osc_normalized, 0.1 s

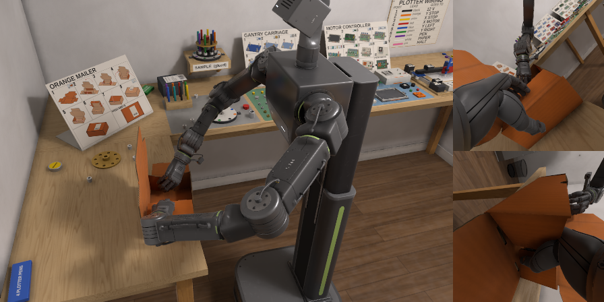R 506 -77 869, 66 -10 -74, 14 99 -1, 0, tips 13 33 104, 18 43 106, 4 43 105, -10 40 101, -23 39 91. L 502 143 928, -8 -37 -93, 18 91 -37, 62, tips 13 -2 105, 17 -77 105, 4 -78 105, -10 -78 102, -23 -79 90. Base. Camera 522 986 1769, -18 -80 -57, -98 22 1

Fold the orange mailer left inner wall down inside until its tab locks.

[0.000, 0.000, 0.000, 0.000, 0.000, 0.000, 1.00, 0.000, 0.000, 0.000, 0.000, 0.000, 0.000, 0.000, 0.000, 0.000, 0.000, 0.000, 0.000, 0.000, 0.000, 0.000, 0.000, 0.000, 0.000, 0.000, 0.000, 0.000, -0.55, 0.000, 0.000, 0.000, 0.000, 0.000, 0.000, 0.000, 0.000, 0.000, 0.000, 0.000, 0.000, 0.000, 0.000, 0.000, 0.000, 0.000, 0.000]
